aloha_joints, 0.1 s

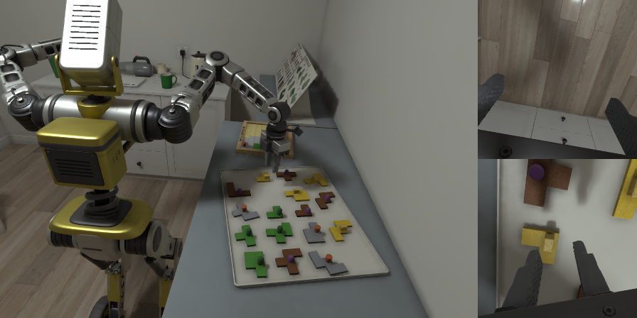R joints 112 12 96 120 76 70 -74, 165 -527 75, 0 0 -100, -82 -58 -1, 34. L joints 116 48 -102 91 -73 97 -138, 469 254 195, 0 0 -100, 0 100 0, 110. Torso joints 367. Base. Camera -693 -462 644, 84 5 -54, 9 -99 4
[2.020, 0.837, -1.777, 1.580, -1.271, 1.699, -2.409, 1.00, 1.959, 0.202, 1.683, 2.099, 1.326, 1.227, -1.283, 0.31, 0.367, 0.000, 0.000, 0.000]

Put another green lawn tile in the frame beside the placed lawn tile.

[2.020, 0.836, -1.777, 1.581, -1.272, 1.699, -2.408, 1.00, 1.996, 0.351, 1.616, 2.126, 1.316, 1.197, -1.502, 0.31, 0.368, 0.000, 0.000, 0.000]
